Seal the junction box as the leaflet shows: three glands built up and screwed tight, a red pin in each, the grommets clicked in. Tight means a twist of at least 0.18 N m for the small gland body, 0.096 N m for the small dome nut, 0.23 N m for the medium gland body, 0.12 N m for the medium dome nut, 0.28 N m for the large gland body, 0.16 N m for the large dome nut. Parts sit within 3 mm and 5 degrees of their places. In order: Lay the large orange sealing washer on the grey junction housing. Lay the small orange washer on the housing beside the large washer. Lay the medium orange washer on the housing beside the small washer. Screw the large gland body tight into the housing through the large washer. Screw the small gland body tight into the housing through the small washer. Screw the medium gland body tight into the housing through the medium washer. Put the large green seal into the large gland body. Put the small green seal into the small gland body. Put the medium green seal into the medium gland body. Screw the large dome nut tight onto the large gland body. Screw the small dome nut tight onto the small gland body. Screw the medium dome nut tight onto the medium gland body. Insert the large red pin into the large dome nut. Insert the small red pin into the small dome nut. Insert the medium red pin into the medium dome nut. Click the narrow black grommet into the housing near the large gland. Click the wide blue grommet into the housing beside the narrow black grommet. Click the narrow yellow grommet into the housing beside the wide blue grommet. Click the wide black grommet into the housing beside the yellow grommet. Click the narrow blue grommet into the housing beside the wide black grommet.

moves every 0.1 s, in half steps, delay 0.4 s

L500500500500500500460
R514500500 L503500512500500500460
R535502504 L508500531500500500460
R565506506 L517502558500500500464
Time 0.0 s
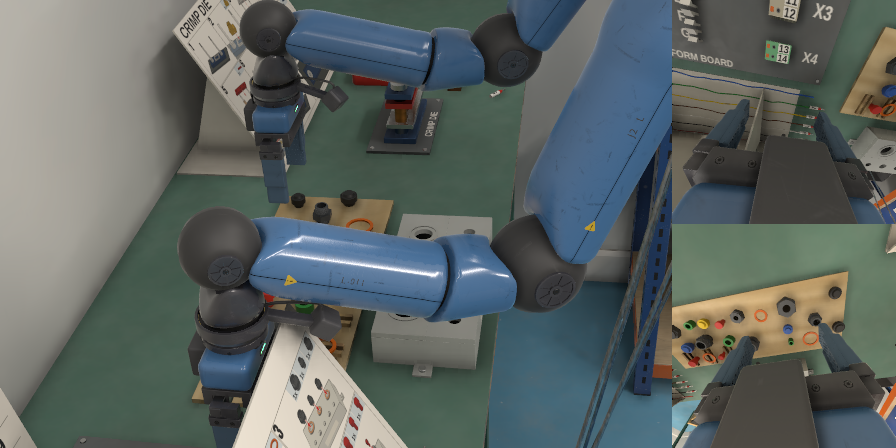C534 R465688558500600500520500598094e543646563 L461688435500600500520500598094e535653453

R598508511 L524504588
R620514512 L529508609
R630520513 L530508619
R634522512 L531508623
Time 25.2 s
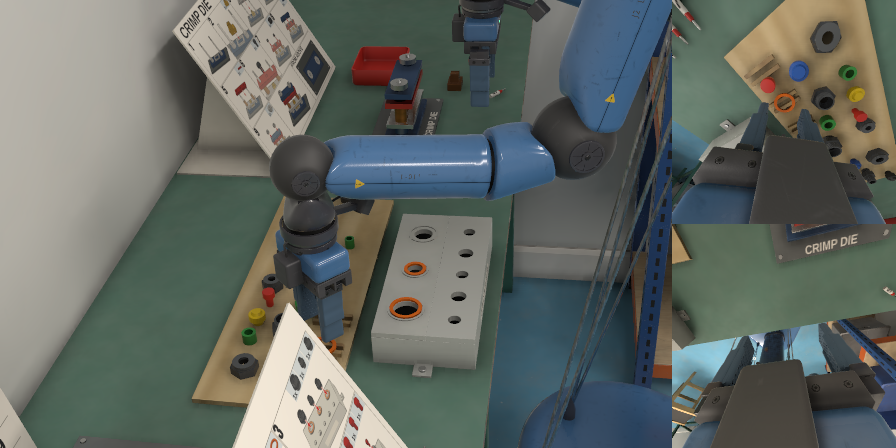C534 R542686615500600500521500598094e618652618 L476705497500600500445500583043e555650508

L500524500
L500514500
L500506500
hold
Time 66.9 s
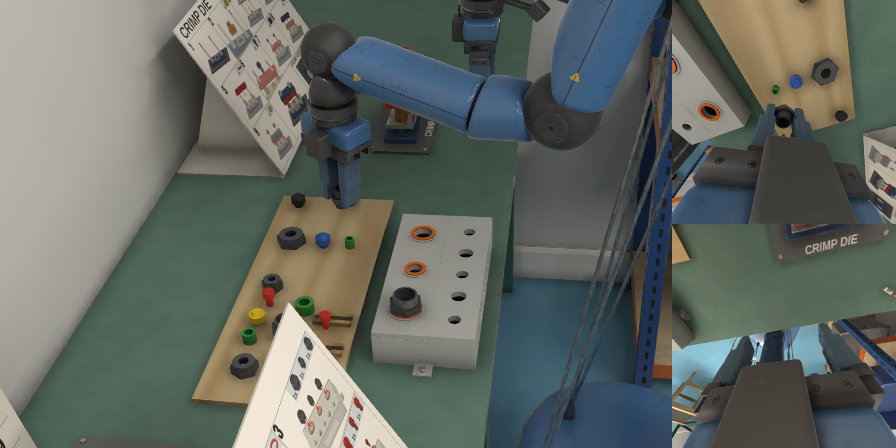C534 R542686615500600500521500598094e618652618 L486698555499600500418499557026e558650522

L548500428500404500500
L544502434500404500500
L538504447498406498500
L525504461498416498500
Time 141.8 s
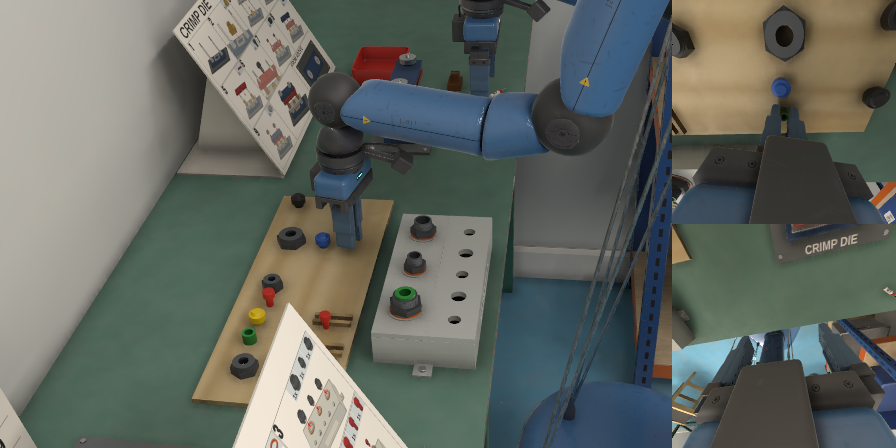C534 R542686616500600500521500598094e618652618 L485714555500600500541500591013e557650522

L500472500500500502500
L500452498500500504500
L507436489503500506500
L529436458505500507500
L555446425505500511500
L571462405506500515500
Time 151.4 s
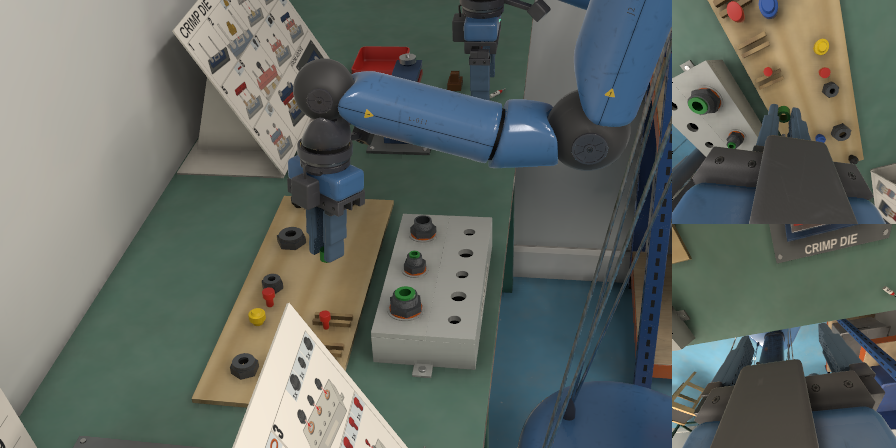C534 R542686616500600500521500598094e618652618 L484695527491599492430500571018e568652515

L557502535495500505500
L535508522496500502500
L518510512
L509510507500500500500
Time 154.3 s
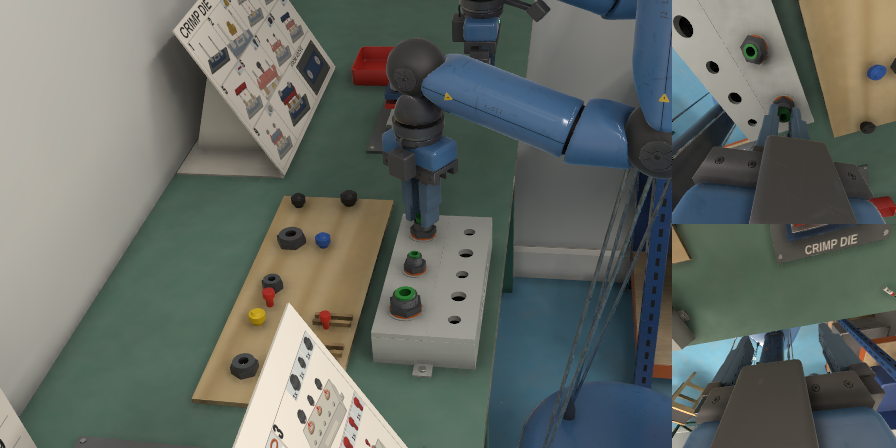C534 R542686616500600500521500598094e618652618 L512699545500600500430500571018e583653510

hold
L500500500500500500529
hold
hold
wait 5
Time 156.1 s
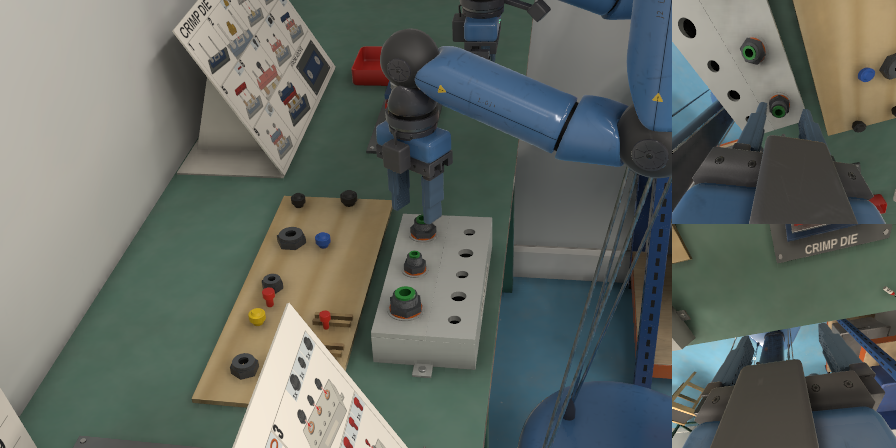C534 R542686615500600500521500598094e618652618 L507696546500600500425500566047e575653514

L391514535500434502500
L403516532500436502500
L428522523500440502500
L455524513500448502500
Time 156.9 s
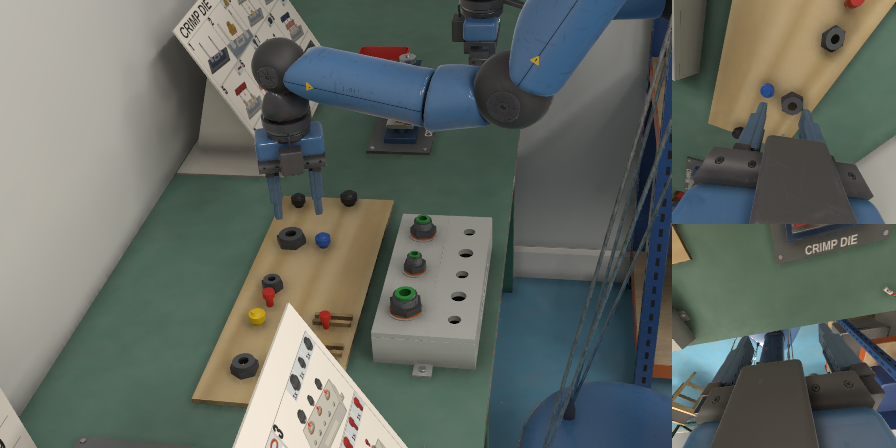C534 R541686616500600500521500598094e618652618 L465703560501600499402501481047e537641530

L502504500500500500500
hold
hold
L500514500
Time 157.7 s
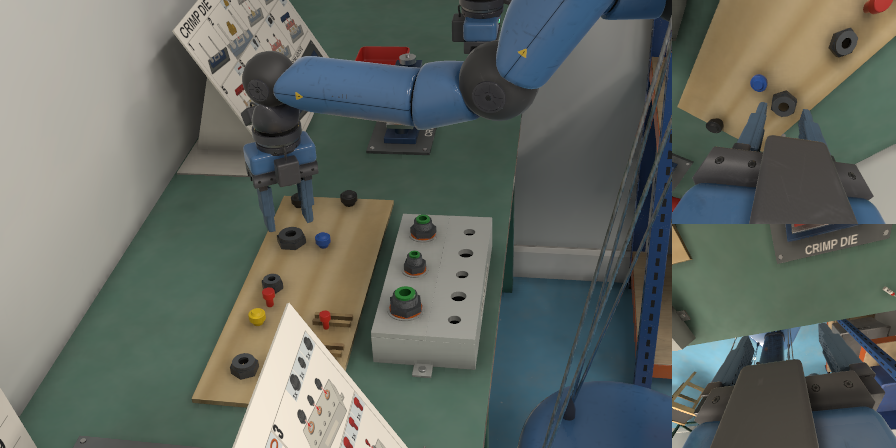C534 R541686615500600500521500598094e618652618 L463707561500600500405500469047e536640530

L500512500
L500504500
hold
hold
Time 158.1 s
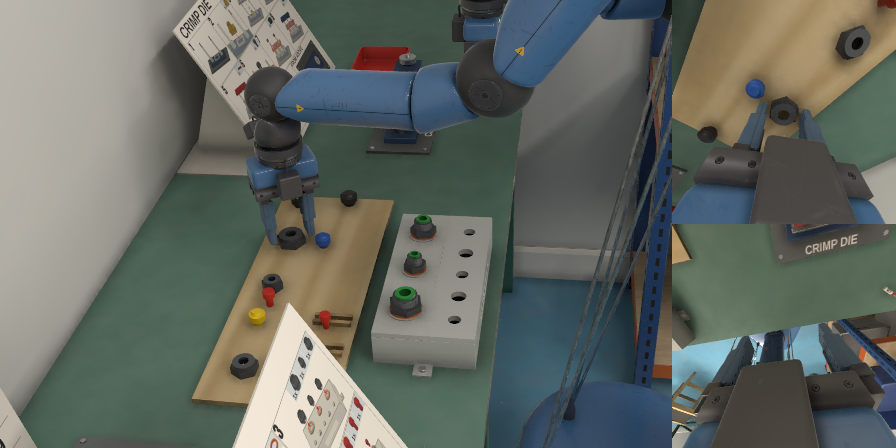C534 R542686615500600500521500598094e618652618 L463714561500600499405500469047e535639531

L500500500500500500460
L500500500500500500460
L500498500500500500460
hold
L500500500500500500461
hold
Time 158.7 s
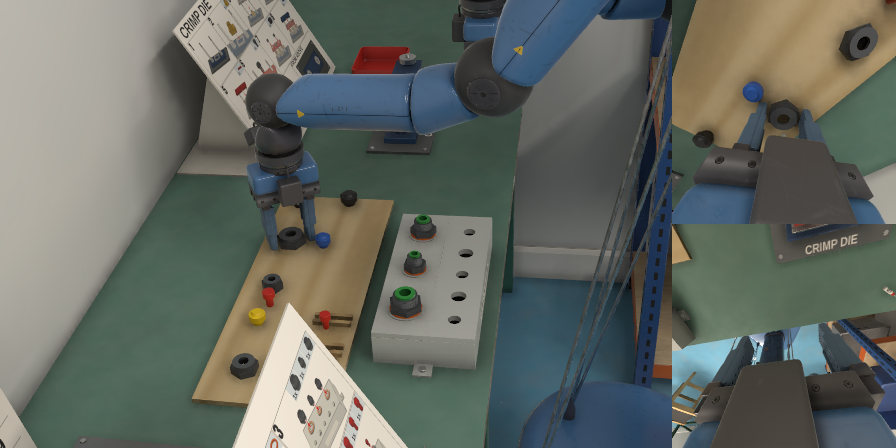C534 R542686615500600500521500598094e618652618 L463715561500600500405500469047e535639531

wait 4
L502488500
L502474500500498500500
L500456500500494502500
L505442493500490502500
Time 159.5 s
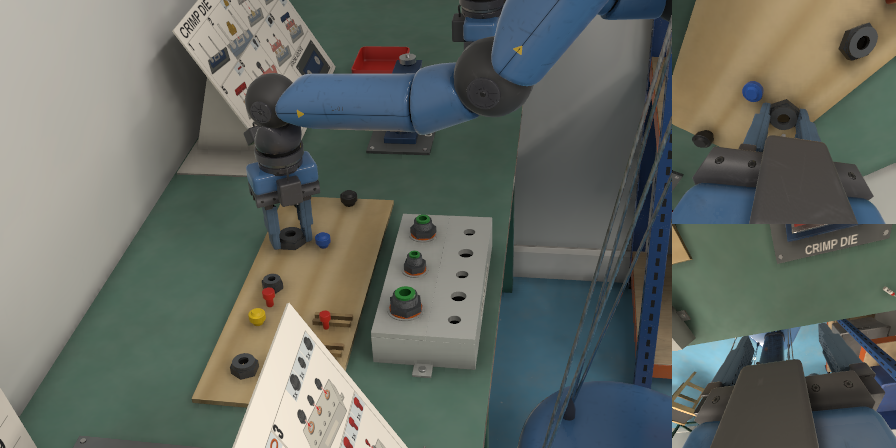C534 R542686615500600500521500598094e618652618 L463715561500600500405500469038e535639531

L524440467502480502500
L545446436502468504500
L560466416503460506500
L567484405503456508500
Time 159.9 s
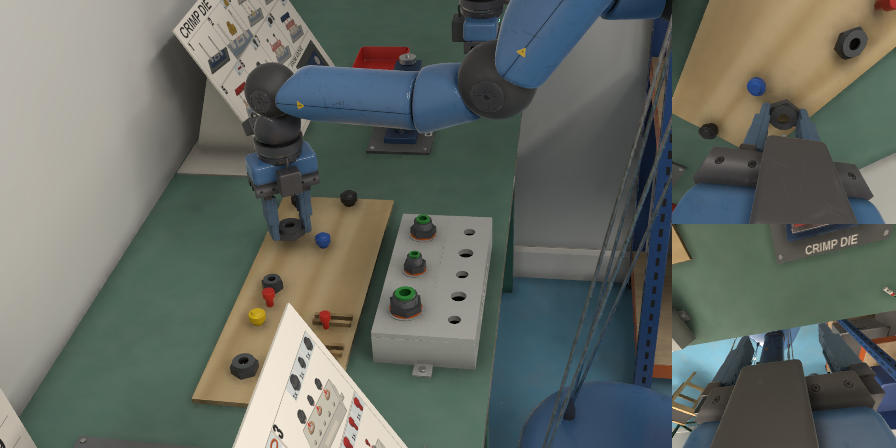C534 R541686615500600500521500598094e618652618 L463708561499600500406499466038e538641529

L569492401503454508500
L571492401503452506500
L569492403505452505500
L569492403507452507500
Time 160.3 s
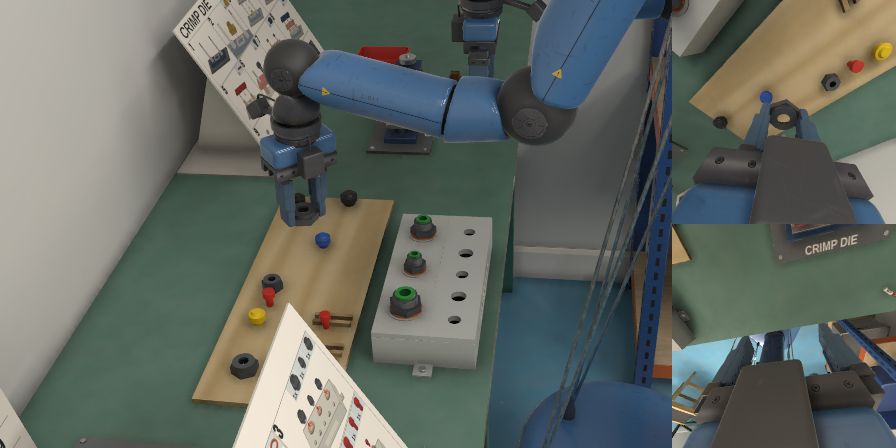C534 R541686616500600500521500598094e618652618 L473698546494600502418496443038e555649519

L569494405507452507500
L566494409507454505500
L552498427507460505500
L536504449505466505500
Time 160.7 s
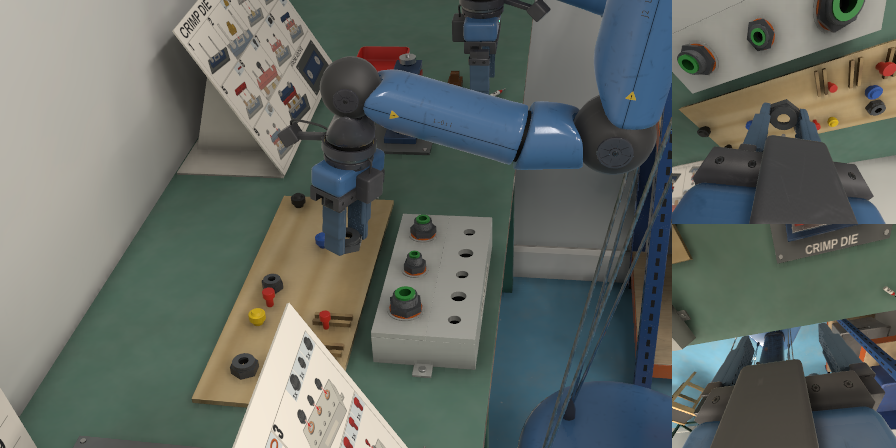C534 R542686615500600500521500598094e618652618 L489696524488599503444496418038e576653512

L522508467502476502500
L512510482502488502500
L505508491500494500500
L502508498500498500500
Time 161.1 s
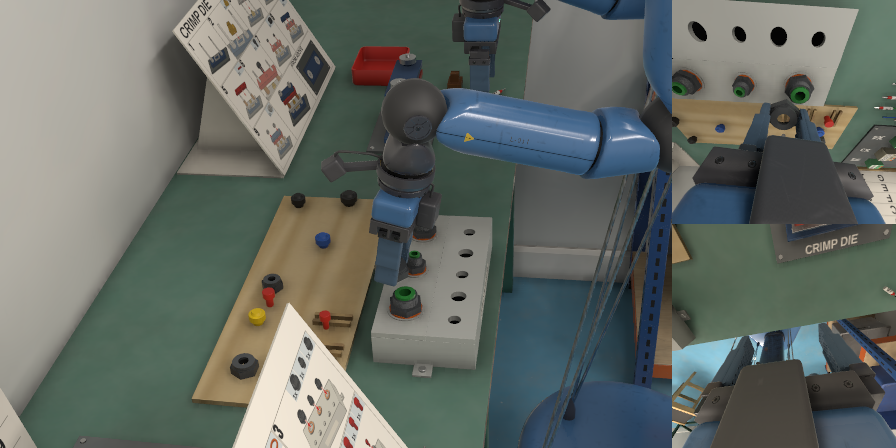C534 R542686615500600500521500598094e618652618 L501695507482598504473499404038e591652513

hold
hold
hold
L500502500
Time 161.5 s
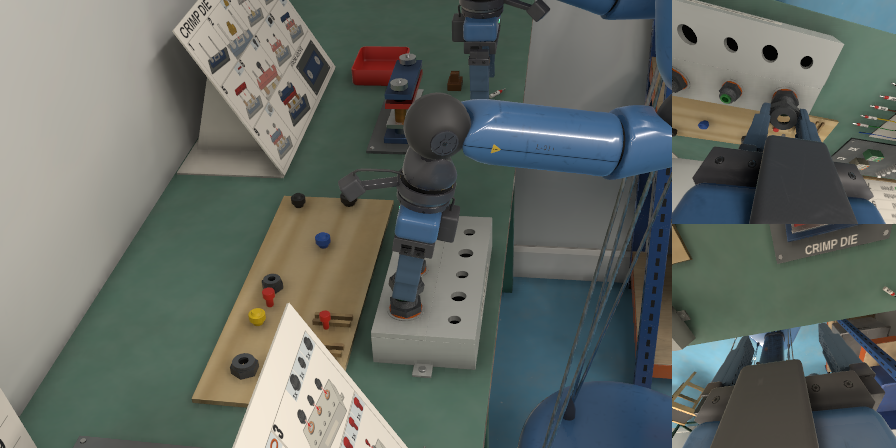C534 R541686616500600500521500598094e618652618 L504697503481598503482500402038e593652514

L502506498
L502508498
L502508500
L500506500
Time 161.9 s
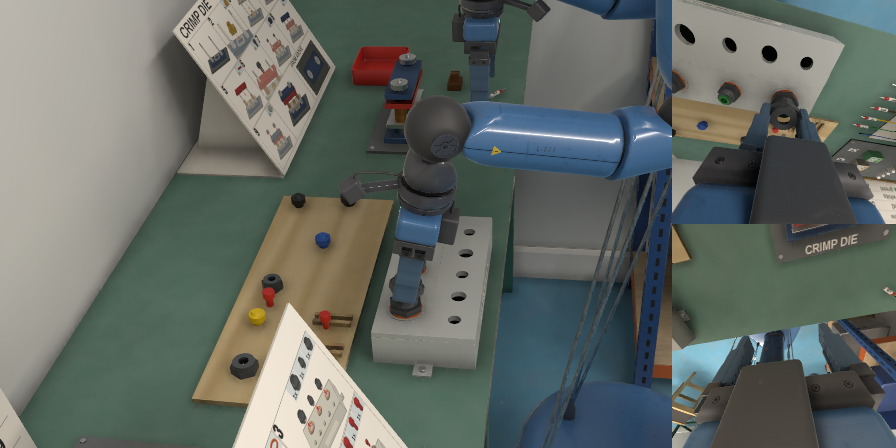C534 R542686615500600500521500598094e618652618 L504697503481598504482500402038e593652514

L496502500
hold
L496500502500500496500
L496500502499500490500
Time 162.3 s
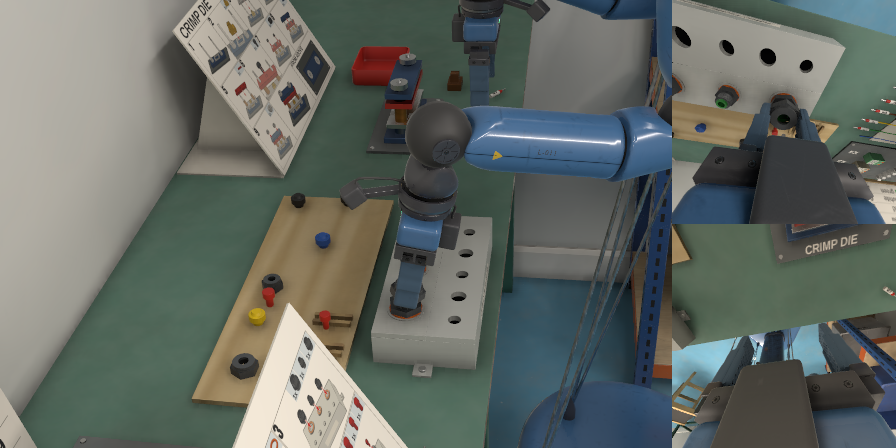C534 R542686615500600500521500598094e618652618 L504699503481598504482500402038e593652514

L498500500496500484500
L498500498496500482500
L500502500498500480500
L500502500498500484500
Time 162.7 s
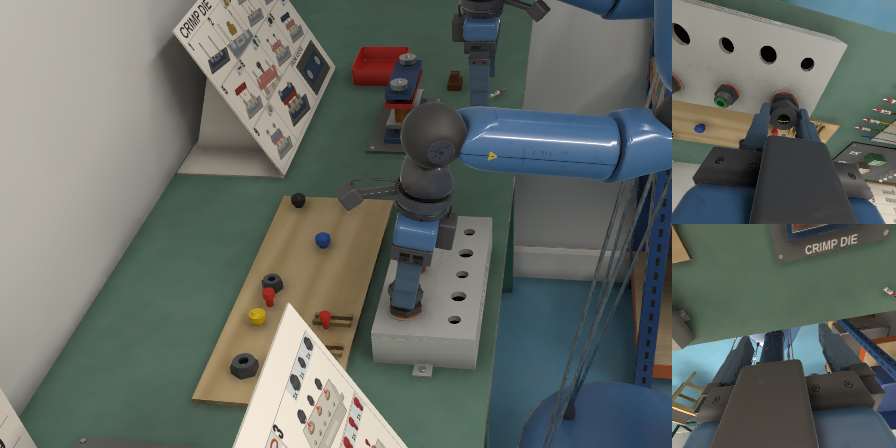C534 R542686615500600500521500598094e618652618 L503699503484599503482500402038e591652513

L500502500497500490500
L500502500
L500502500500500498500
L500504500
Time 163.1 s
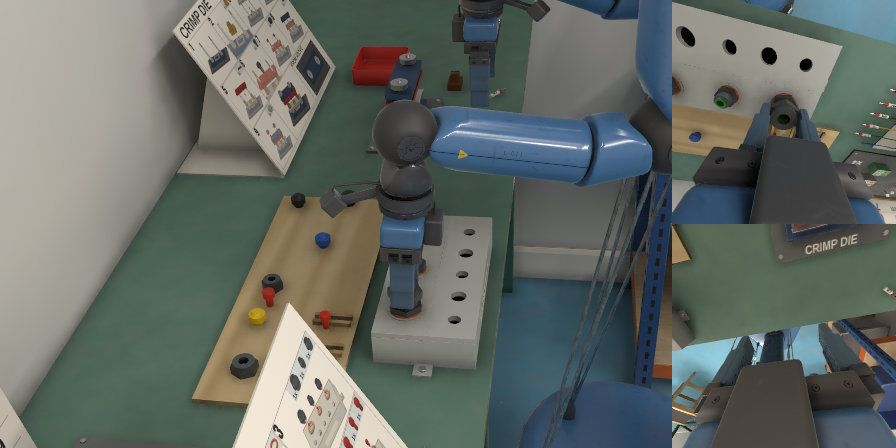C534 R542686615500600500521500598094e618652618 L503700503498600501482500402038e583653512

L500504500500500500500
hold
hold
L500504500500522500500
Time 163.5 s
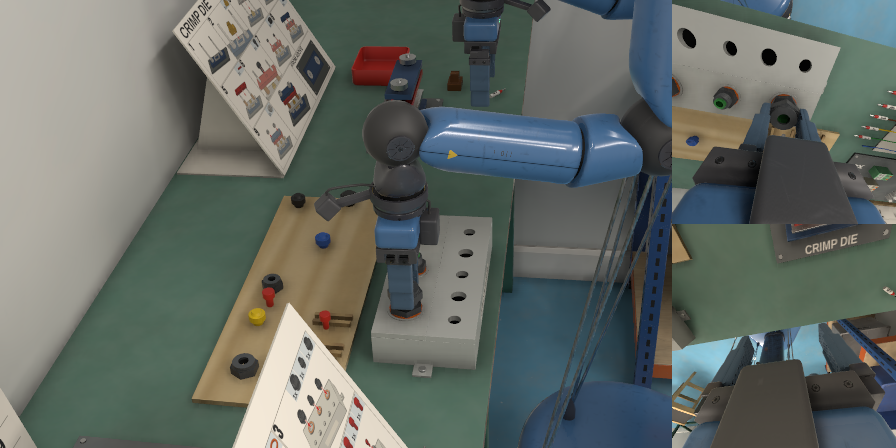C534 R542686616500600500521500598094e618652618 L503700503500600500482500402038e582653512

L500504500500548500500
L500504500500576500500
L500504500500598500500
L500504500500606500500
L500504500500608500500
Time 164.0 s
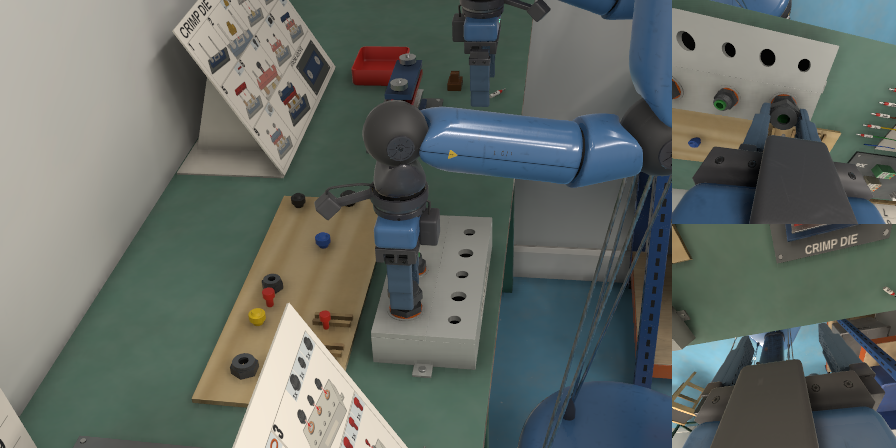C534 R542686616500600500521500598094e618652618 L503700503500600500470500405038e582653512

L500504500500610500500
L500504500500608500500
L500504500500608500500
L500504500500610500500
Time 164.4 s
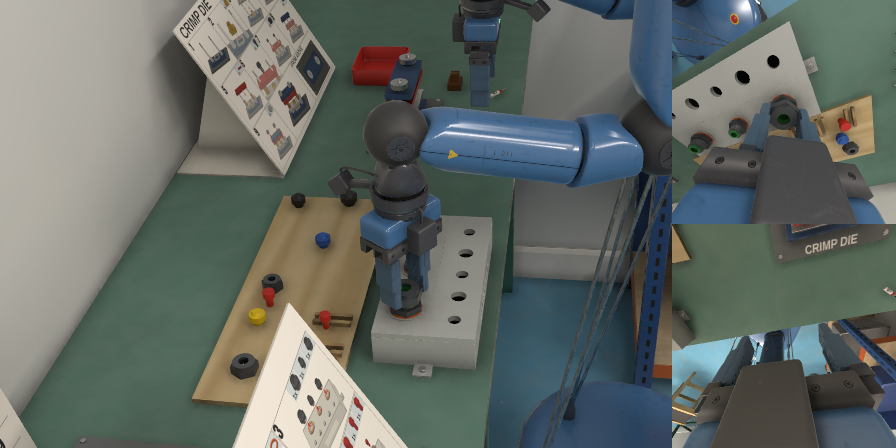C534 R542686616500600500521500598094e618652618 L503700503500600500414500449038e582653512

L500502500500610500500
L500502500500608500500
L500502500500608500500
L500502500500608500500
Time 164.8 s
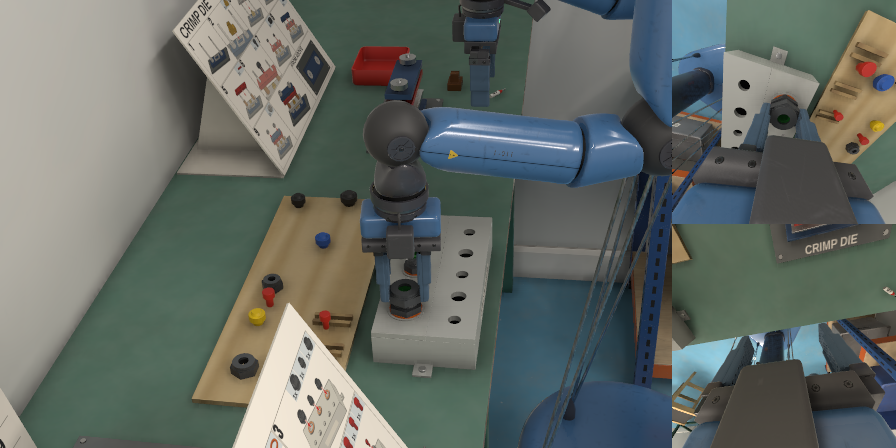C534 R542686616500600500521500598094e618652618 L503700503500600500404500529038e582653512

L500502500500608500500
L500502500500608500500
L500502500500608500500
L500502500500608500500
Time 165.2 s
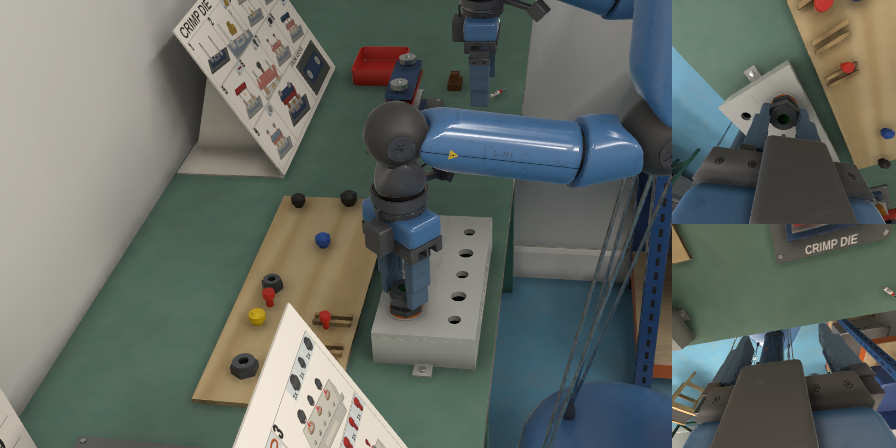C534 R542686615500600500521500598094e618652618 L503700503500600500457500590038e582653512

L500502500500608500500
L500502500500608500500
L500502500500608500500
L500502500500608500500
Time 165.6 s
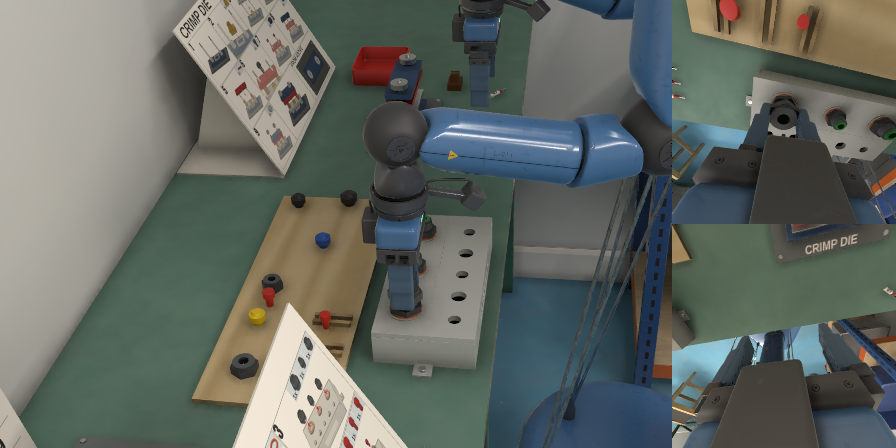C534 R542686615500600500521500598094e618652618 L503700503500600500538500593038e582653512

L500502500500608500500
L500502500500608500500
L500502500500608500500
L500502500500608500500
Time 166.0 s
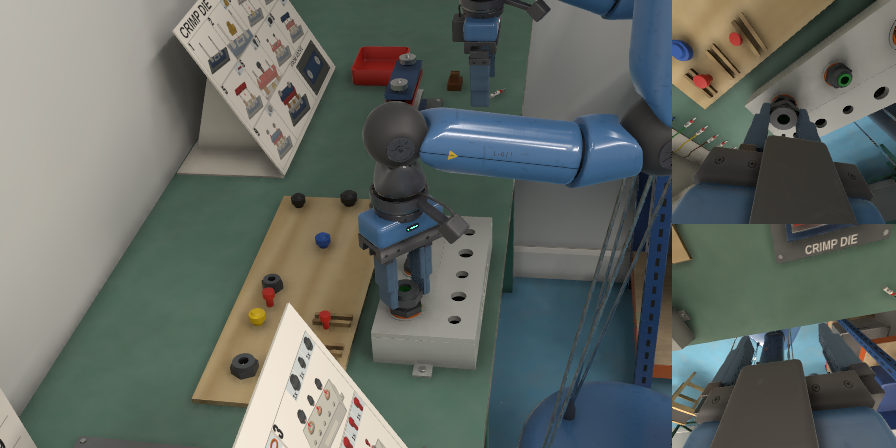C534 R542686615500600500521500598094e618652618 L503700503500600500594500534038e582653512

L500502500500608500500
L500502500500604500500
L500502500500584500500
L500502500500560500500
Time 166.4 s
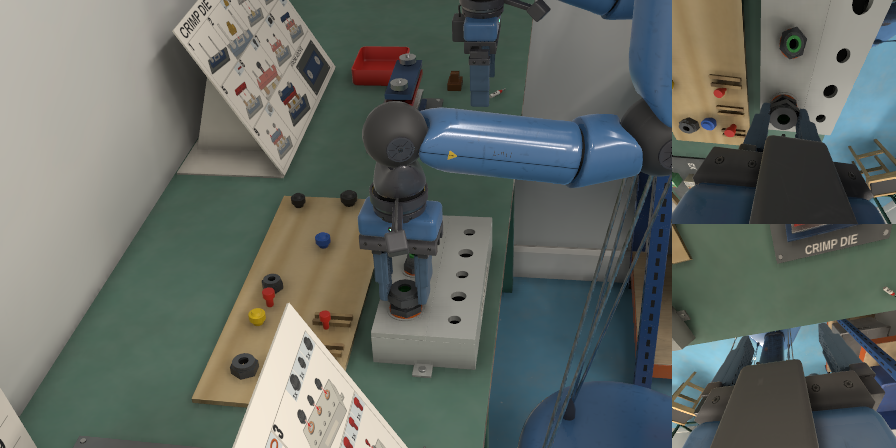C534 R542686615500600500521500598094e618652618 L503700503500600500589500454038e582653512

L500502500500532500500
hold
hold
L500502500500498500515
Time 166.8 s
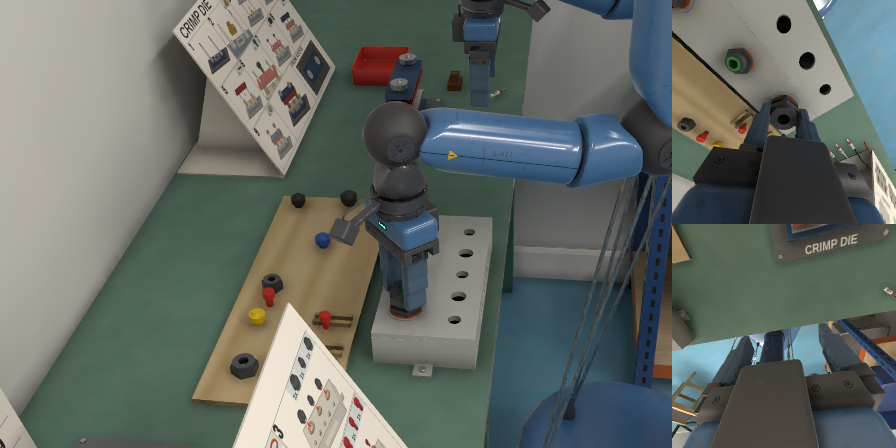C534 R542686615500600500521500598094e618652618 L503700503500600500538500407038e582653512

L500502500500498500512
hold
L500502500500496500500
L500502500500478500500
L500500500500454500500
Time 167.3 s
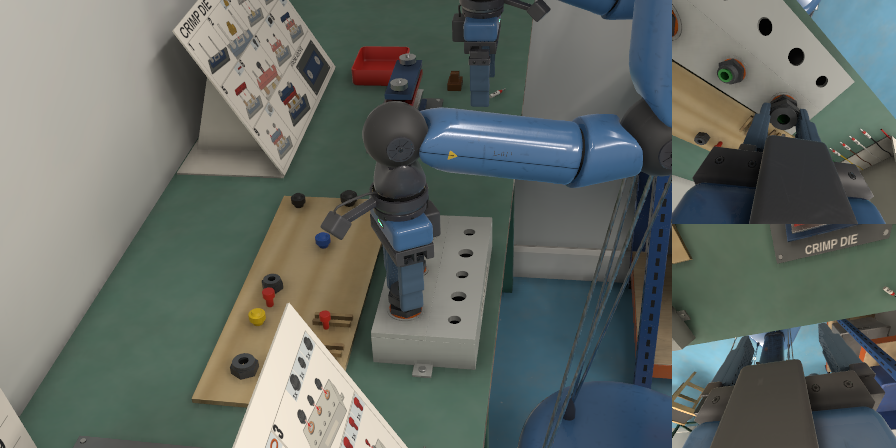C534 R542686615500600500521500598094e618652618 L503700503500600500530500405038e582653512

L502498500500422500500
L502498500500398500500
L500500500500388500500
L500500500500386500500
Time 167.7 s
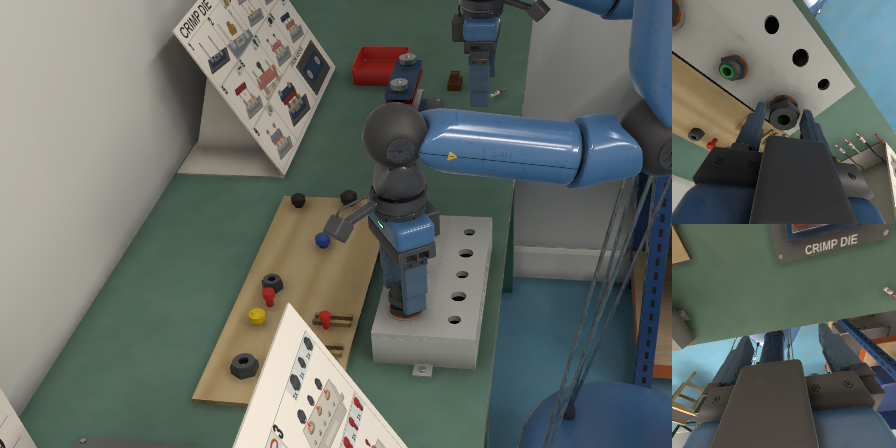C534 R541686615500600500521500598094e618652618 L503701503500600500546500411050e582653512

L500500500500386500500
L500498500500388500500
L500498500500386500500
L500500500500386500500
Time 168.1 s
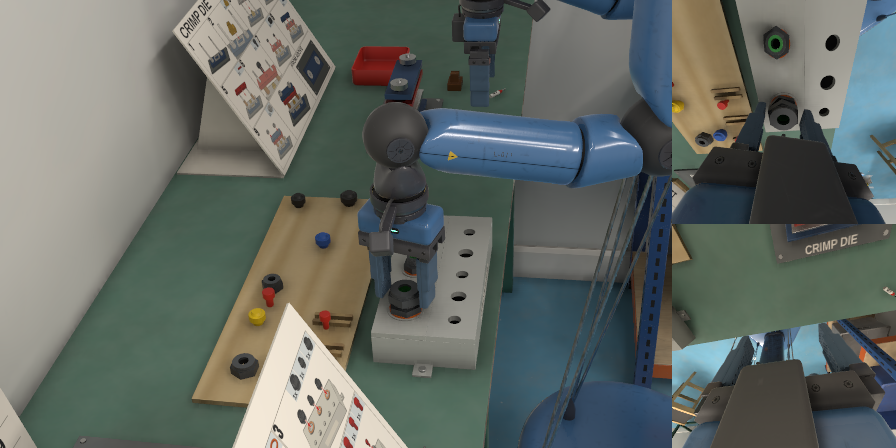C534 R542686615500600500521500598094e618652618 L503700503500600500597500475050e582653512

L500500500500386500500
L500500500500386500500
L500500500500386500500
L500500500500388500500
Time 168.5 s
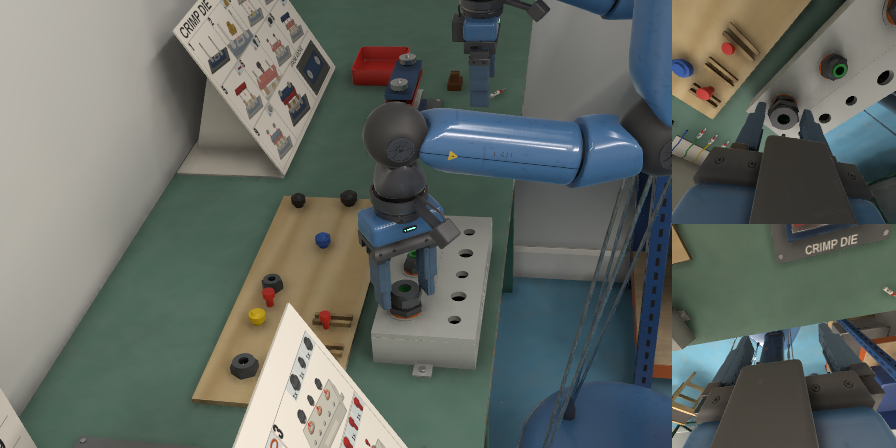C534 R542686615500600500521500598094e618652618 L503700503500600500581500558050e582653512

L500498500500388500500
L500498500500386500500
L500500500500386500500
L500500500500386500500
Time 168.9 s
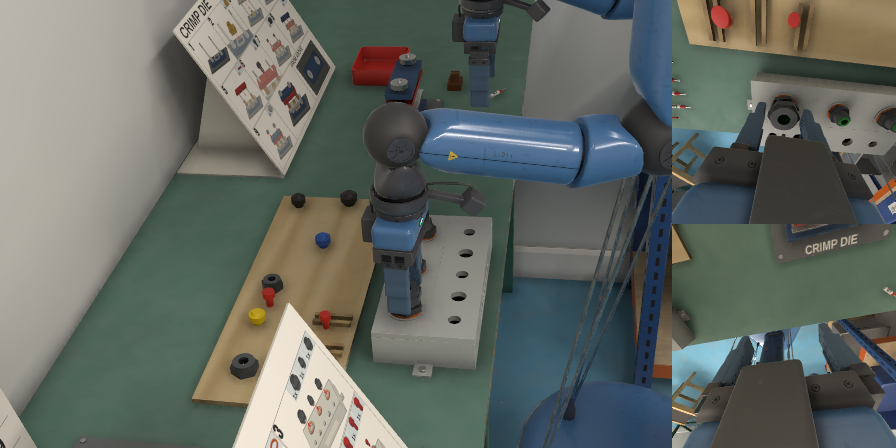C534 R542686615500600500521500598094e618652618 L503700503500600500507500600050e582653512

L500500500500386500500
L502500500500386500500
L502500500500388500500
L500500500500388500500
